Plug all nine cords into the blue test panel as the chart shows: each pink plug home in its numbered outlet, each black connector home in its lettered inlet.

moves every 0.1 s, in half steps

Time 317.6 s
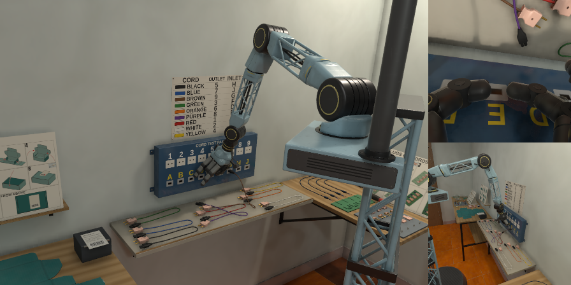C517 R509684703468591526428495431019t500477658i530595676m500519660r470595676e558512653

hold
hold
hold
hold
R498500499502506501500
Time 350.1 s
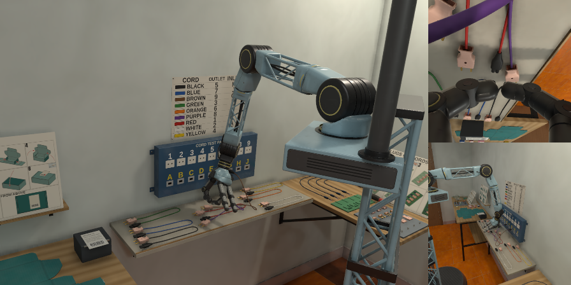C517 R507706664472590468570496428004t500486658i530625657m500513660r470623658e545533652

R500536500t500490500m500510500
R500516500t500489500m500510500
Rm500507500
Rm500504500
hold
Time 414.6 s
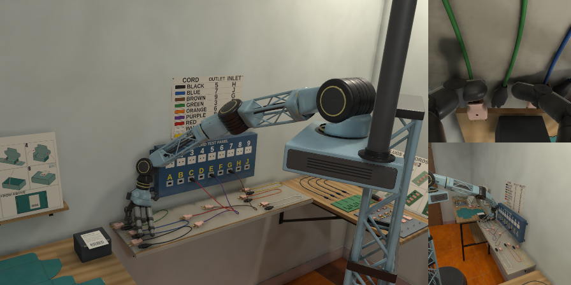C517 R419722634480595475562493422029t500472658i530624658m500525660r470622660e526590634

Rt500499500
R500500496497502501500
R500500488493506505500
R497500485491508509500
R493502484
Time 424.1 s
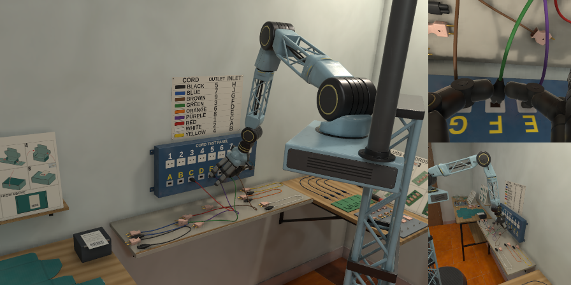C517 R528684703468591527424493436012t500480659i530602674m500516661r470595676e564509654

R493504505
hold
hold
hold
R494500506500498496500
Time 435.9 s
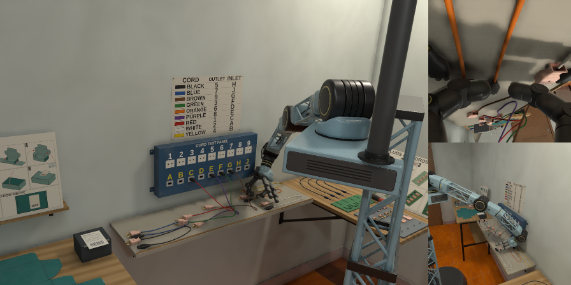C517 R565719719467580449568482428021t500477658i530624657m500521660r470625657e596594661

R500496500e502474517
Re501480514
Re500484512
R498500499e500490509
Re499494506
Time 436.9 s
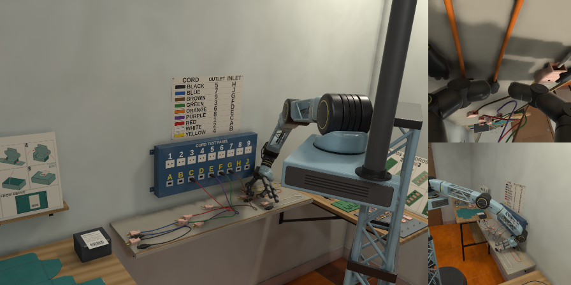C517 R565719719467580449568482428021t500477658i530624657m500521660r470625657e596588666

R499512497
R497520496499500502500e490524492
R490516492e485514494
R483504489e482490499
R479502484e479482500
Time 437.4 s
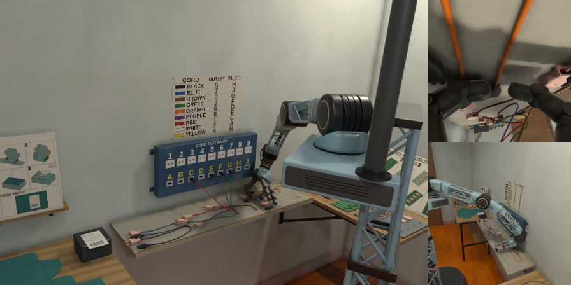C517 R563721717466579449568483428020t500477658i530624657m500521660r470625657e594590665

R479502484e478482499
R479502484e475486500
R481502485e480488498
R490502490e485496498
R496502495e490500497
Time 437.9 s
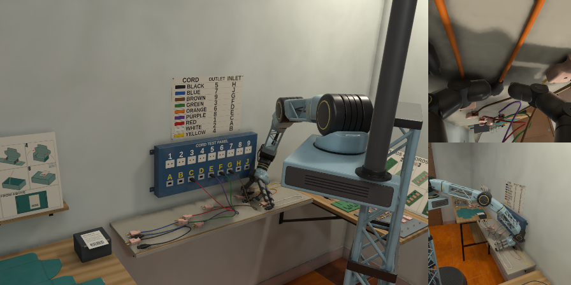C517 R559721714466579450568483428020t500477657i530624657m500521660r470625657e589586665

Re496504498
Rt500499501
hold
hold
R497502496501508498500
R496504495502518496500e485472503
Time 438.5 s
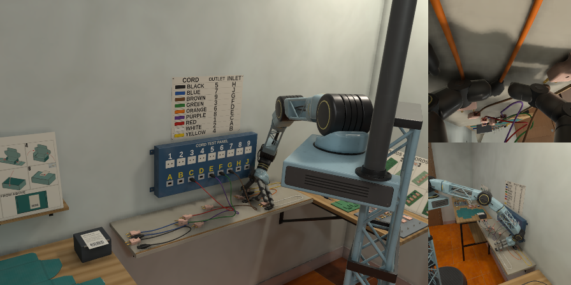C517 R559721714465580452565484425020t500477658i530625657m500521660r470625657e589584666

R495504493502522496500e474468502
R495504493500520496500e476472498
R494504490500512496500e482480499
R493504487e487488499
R495504488498502499500e492494498
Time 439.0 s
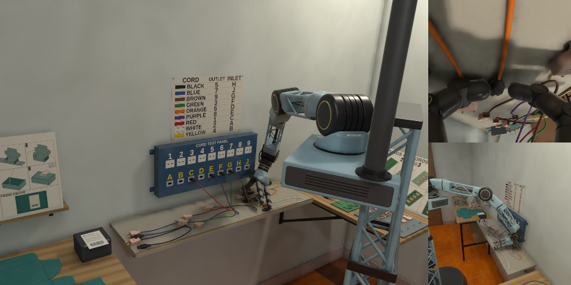C517 R557721712461582457555484418021t500477658i530625657m500521660r470625657e583577666

R497504494
hold
hold
hold
R498506495
R497508494t500502500m500498500
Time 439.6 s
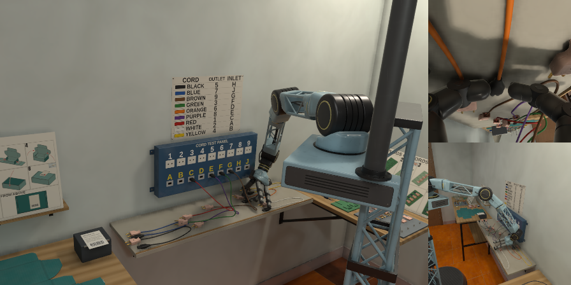C517 R557721712461582458555483418021t500476658i530625657m500521660r470625657e583577666

Rt500506500m500495500
hold
Rm500495500
Rt500499500m500499500
Rt500505497i500496504m500491495r500497502
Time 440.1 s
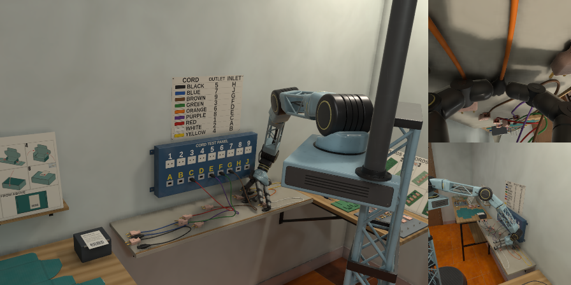C517 R557721712461582458555484418015t500479658i530625656m500518661r470625657e583577666

Rt500510494i500493506m500482490r500494505
Rt500514492m500477486r500493506
Ri500493506r500492506
Rt500515492i500493506r500492506
Ri500492506m500477486r500492506
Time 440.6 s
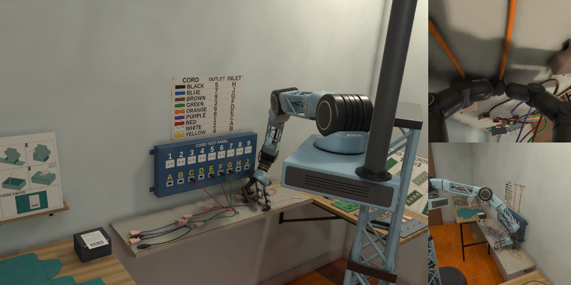C517 R557721712462582457555483418014t500479658i530623659m500517660r470614665e583577666

Rr500492505
R500504496i500492506r500492505
R499488497r500492505
R497468496t500516491i500492506m500477486r500492505
R497456496i500492506r500492505
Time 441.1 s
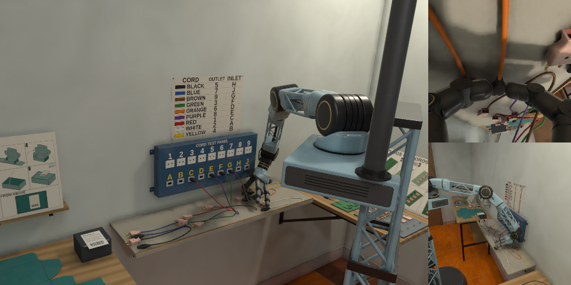C517 R557717711461582457555482418014t500479659i530615665m500517660r470603673e582573666

R500456500t500513493i500492505m500481490r500492504
R502474501t500509495i500492505m500486493r500494503
R500490500t500508495i500492505m500488494
Ri500492505r500497501
Ri500492505
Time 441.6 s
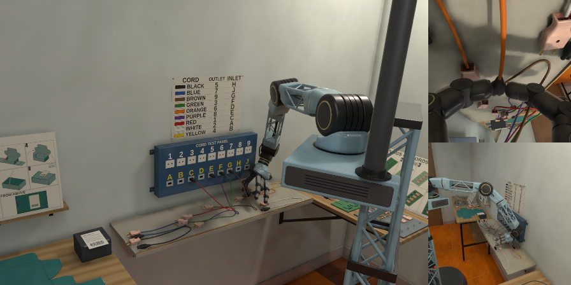C517 R557712711461581457555483418014t500479659i530603672m500517661r470595677e581567666

R500496500i500491504
R505474498502504501500
R511446492504508502500
R516420488503510504500t500509495i500498501m500487493e522402498
R517408486503510504500e522394494
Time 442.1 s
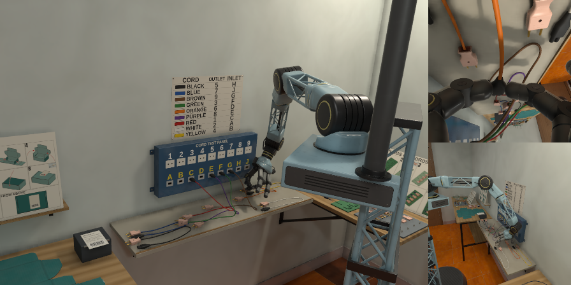C517 R559699710457582461550486414014t500479659i530595676m500517661r470594677e584554666

R518402487503510504500e520392488
R517402486503512504500t500510495m500485492e521392482
R518402485504512502500t500512493m500482490e522394478
R514402483503512504500t500511494m500484491
R498410471503516504500t500509495i500499501m500487493r500499500
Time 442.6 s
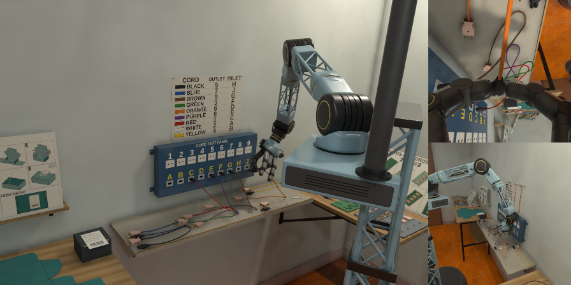C517 R563673706450582471539491408014t500479659i530594676m500517661r470594677e589524661

R481420455503522504500t500510494m500485492
R459442441502524501500t500510495m500486493
R443464434500526500500m500485492r500501500
R431480430497528501500t500512493m500482490e491442467
R430484429497528501500t500513492i500501499m500480488e497448469
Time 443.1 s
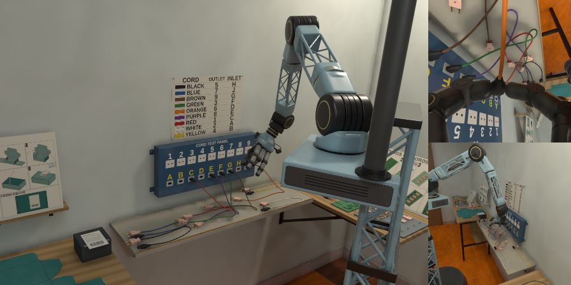C517 R549661690444581485515492401014t500479659i530594677m500517661r470594677e588501651

R432484428500528500500t500514491m500478487
R431484427500526500500t500516490m500476485
R428486428499526502500
R431486430499526502500e504468480
R443486439500524500500e515476485
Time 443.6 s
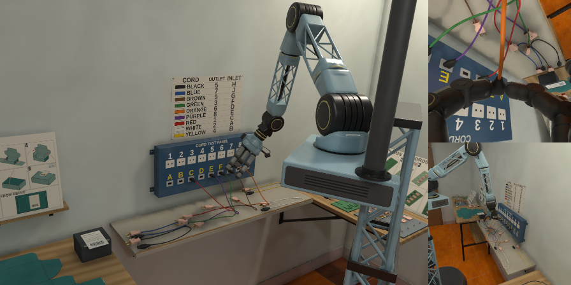C517 R530658671442581500489492401014t500479659i530595676m500516660r470594677e588490643

R450488445498522499500e505482487
R450490450498520499500
R448490449500518500500
R448490446499518502500
R450490450500522500500
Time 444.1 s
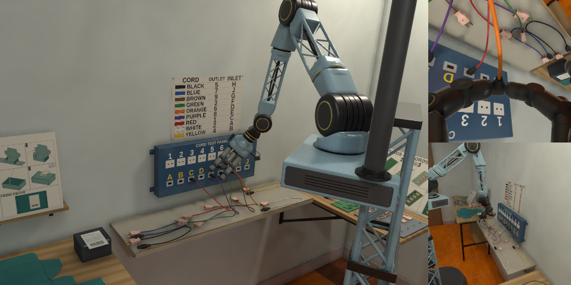C517 R517655658443582510471491405014t500479659i530595676m500516660r470594677e580485638

R448494453500524500500
R446498457500526500500
R455512482500530500500
R468530512501534498500
R486548547501534498500
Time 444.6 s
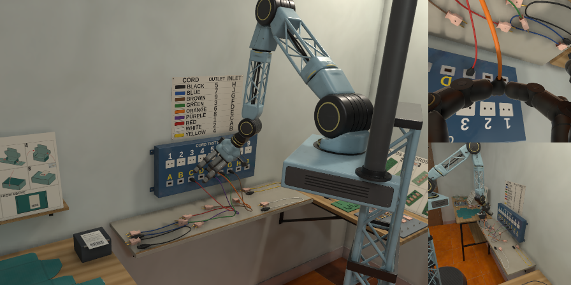C517 R505659654448582525446492416014t500479659i530595676m500516660r470594677e556485628

R498556570501530498500e458554522
R505558578500528500500e471560532
R509558578502528501500e470560529
R504558575503526499500e470560525
R497556571501524498500e472558521
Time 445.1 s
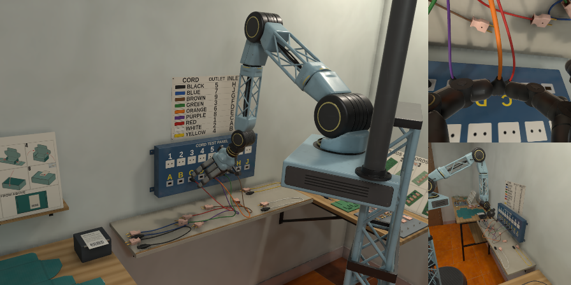C517 R506674674457582537427492432014t500479659i530595676m500516660r470594677e548501636

R489550565501516498500e478554520
R481542556500508500500
R476534544
R478526536
R486516522
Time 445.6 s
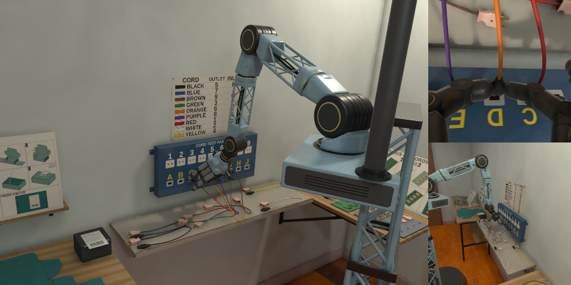C517 R501684687459582539423492437014t500479659i530595676m500516660r470594677e544513641

Rm500478487
Rt500514491i500499501m500480488
Rt500510494i500497501m500485492r500498501
Rt500508495m500488494
Ri500499500r500499500
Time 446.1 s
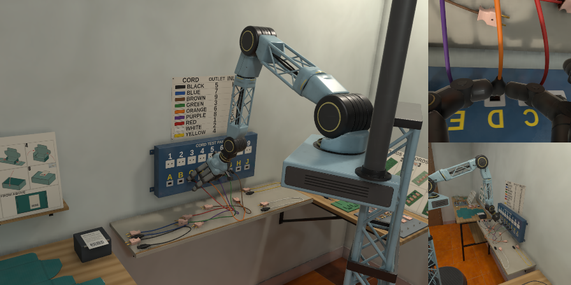C517 R501685687459582540423492437014t500479659i530592677m500516661r470593677e544514641

R500500500503502499500r500501499
hold
R498500499500500500500
hold
Ri500502500
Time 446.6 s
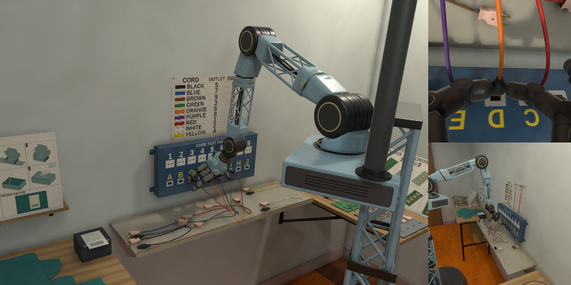C517 R501685688459582540423493437014t500479659i530593677m500516661r470594676e543514641

hold
hold
R497498505500498496500
R494496511500496491500
R491494513500496491500t500509495m500487493r500501500
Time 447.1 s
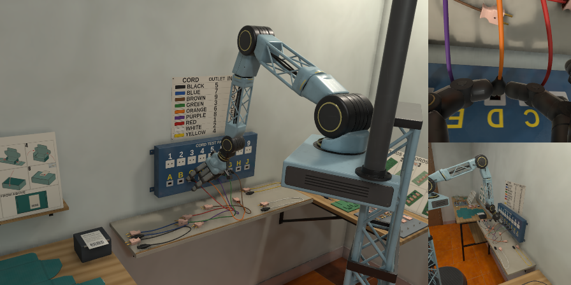C517 R500684689462583540424496435014t500479659i530595677m500516661r470594676e542513639

R491494513500496491500
R496496511
R495498509499498497500
R494500506t500508495m500488494
R494500506
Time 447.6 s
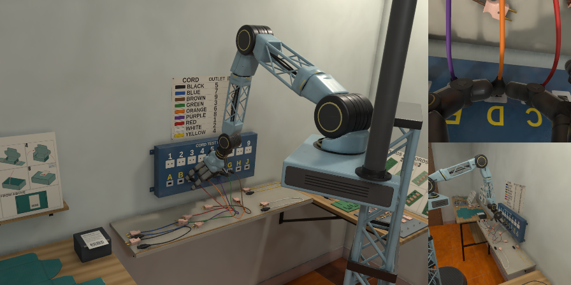C517 R499684691464585539425498434014t500479659i530595677m500516661r470595676e540513638

R497500505
R497500505
hold
Rt500510494m500486492
Rt500511494m500484491
Rt500512493m500481489
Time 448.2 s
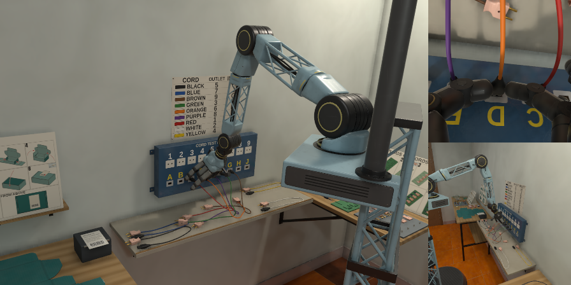C517 R499684692464585539425498434014t500479659i530595677m500517661r470595676e540513638

Rt500514492m500478487
R501498498t500516490m500476485
R504498493
R506500494498500504500t500515491i500499500m500479487r500499500
R504498497497500505500t500511494i500498500m500484491r500497501
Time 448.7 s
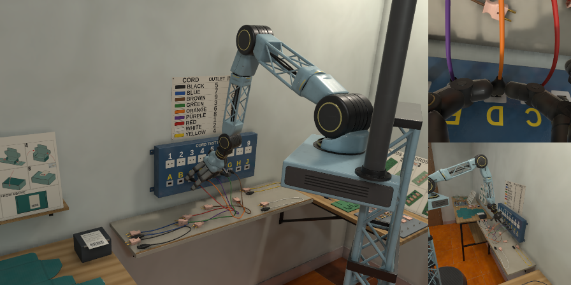C517 R499684691463585538425497434014t500479659i530594677m500516661r470595676e541513639

R503498504t500509495m500487493
R497498505499500502500t500508495m500488494r500499500
R493500505i500501500r500501500
R496500507
hold
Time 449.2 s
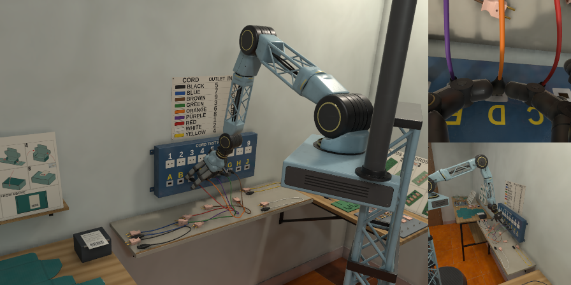C517 R499684692462584537425495434014t500479659i530594677m500516661r470594677e544513641

Rt500510494i500501500m500486492
R499500502t500511494m500484491r500501500
Rt500512493m500481489
Rt500514492m500478487
R497500505t500516490m500476485
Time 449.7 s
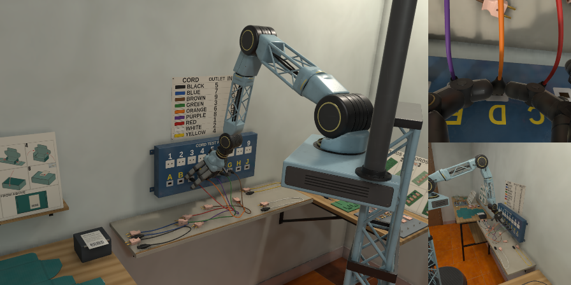C517 R499684692462584537425495434014t500479659i530595677m500516661r470595677e544513641

R494500506r500500499
R493500508
R491500511
R491502511
R491500511
